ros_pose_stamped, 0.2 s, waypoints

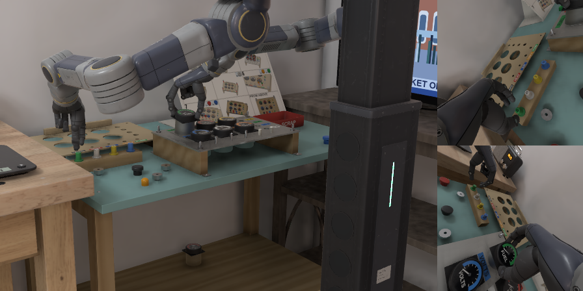R 442 100 125, 15 -1 -99, 78 62 11, 50, tips 16 15 124, 24 80 125, 6 79 125, -10 43 56, -22 41 51. L 483 404 78, 0 0 -100, -87 50 0, 27, tips 15 -26 124, 23 -67 125, 6 -68 125, -10 -40 66, -21 -39 59. Base. Camera -924 1022 500, 77 -58 -27, -60 -80 1
right_pose: {position: {x: 0.4423, y: 0.1004, z: 0.1253}, orientation: {x: 0.436, y: 0.897, z: 0.028, w: 0.070}}
right_gripper: {position: 0.0498}
right_thumb: {thumb_x: 0.0158, thumb_y: 0.0147, thumb_z: 0.1244}
right_index: {index_x: 0.0239, index_y: 0.0796, index_z: 0.1252}
right_middle: {middle_x: 0.0063, middle_y: 0.0794, middle_z: 0.1253}
right_ring: {ring_x: -0.0103, ring_y: 0.0431, ring_z: 0.0557}
right_little: {little_x: -0.0219, little_y: 0.0415, little_z: 0.0507}
left_pose: {position: {x: 0.4834, y: 0.4044, z: 0.0783}, orientation: {x: -0.500, y: 0.866, z: 0.000, w: 0.000}}
left_gripper: {position: 0.0267}
left_thumb: {thumb_x: 0.0151, thumb_y: -0.0258, thumb_z: 0.1243}
left_index: {index_x: 0.0233, index_y: -0.0675, index_z: 0.1250}
left_middle: {middle_x: 0.0059, middle_y: -0.0676, middle_z: 0.1249}
left_ring: {ring_x: -0.0097, ring_y: -0.0399, ring_z: 0.0659}
left_little: {little_x: -0.0211, little_y: -0.0389, little_z: 0.0593}
base: {forward: 0.0000, left: 0.0000, turn_left: 0.000}

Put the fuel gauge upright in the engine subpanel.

right_pose: {position: {x: 0.4483, y: 0.0984, z: 0.1173}, orientation: {x: 0.436, y: 0.899, z: 0.008, w: 0.034}}
right_gripper: {position: 0.0349}
right_thumb: {thumb_x: 0.0159, thumb_y: 0.0299, thumb_z: 0.1223}
right_index: {index_x: 0.0234, index_y: 0.0713, index_z: 0.1244}
right_middle: {middle_x: 0.0061, middle_y: 0.0718, middle_z: 0.1233}
right_ring: {ring_x: -0.0106, ring_y: 0.0434, ring_z: 0.0555}
right_little: {little_x: -0.0215, little_y: 0.0414, little_z: 0.0507}
left_pose: {position: {x: 0.4832, y: 0.4041, z: 0.0784}, orientation: {x: -0.500, y: 0.866, z: 0.000, w: 0.000}}
left_gripper: {position: 0.0266}
left_thumb: {thumb_x: 0.0154, thumb_y: -0.0257, thumb_z: 0.1243}
left_index: {index_x: 0.0233, index_y: -0.0669, index_z: 0.1250}
left_middle: {middle_x: 0.0059, middle_y: -0.0670, middle_z: 0.1250}
left_ring: {ring_x: -0.0098, ring_y: -0.0408, ring_z: 0.0658}
left_little: {little_x: -0.0209, little_y: -0.0390, little_z: 0.0593}
base: {forward: 0.0004, left: -0.0001, turn_left: 0.000}
